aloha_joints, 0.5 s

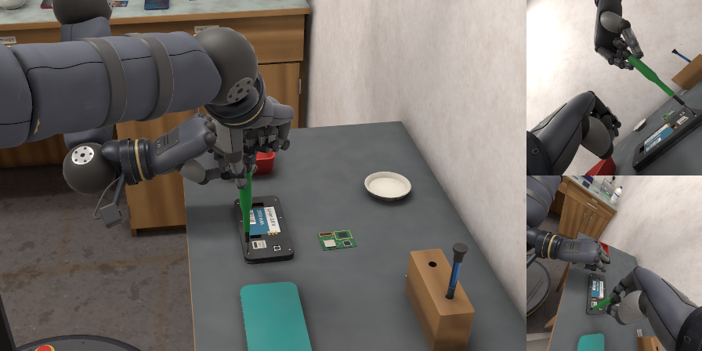R joints 45 57 -72 106 86 -45 -40, 436 -164 1022, 1 3 -100, 23 97 3, 2, tips 16 34 124, 16 57 125, 6 45 63, -10 43 56, -22 42 51. L joints 12 -3 -82 62 -85 -90 105, 428 -49 955, 84 25 -49, -51 3 -86, 0, tips 21 -44 80, 18 -48 125, 6 -43 74, -10 -40 67, -22 -39 60. Torso joints 923. Base. Camera 509 -868 1489, -6 83 -56, 100 7 -1
[0.214, -0.049, -1.435, 1.079, -1.481, -1.579, 1.828, 0.00, 0.021, -0.044, 0.080, 0.018, -0.048, 0.125, 0.006, -0.043, 0.074, -0.010, -0.040, 0.067, -0.022, -0.039, 0.060, 0.792, 0.986, -1.254, 1.855, 1.493, -0.786, -0.695, 0.03, 0.016, 0.034, 0.124, 0.016, 0.057, 0.125, 0.006, 0.045, 0.063, -0.010, 0.043, 0.056, -0.022, 0.042, 0.051, 0.923, 0.000, 0.000, 0.000]

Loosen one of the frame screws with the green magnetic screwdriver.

[0.215, -0.049, -1.435, 1.078, -1.480, -1.578, 1.827, 0.00, 0.021, -0.044, 0.080, 0.017, -0.048, 0.124, 0.006, -0.043, 0.075, -0.010, -0.040, 0.067, -0.022, -0.039, 0.060, 0.892, 0.801, -1.253, 1.571, 1.802, -1.244, -1.455, 0.00, 0.019, 0.062, 0.112, 0.022, 0.029, 0.111, 0.006, 0.044, 0.064, -0.011, 0.043, 0.056, -0.022, 0.042, 0.051, 0.923, 0.000, 0.000, 0.000]
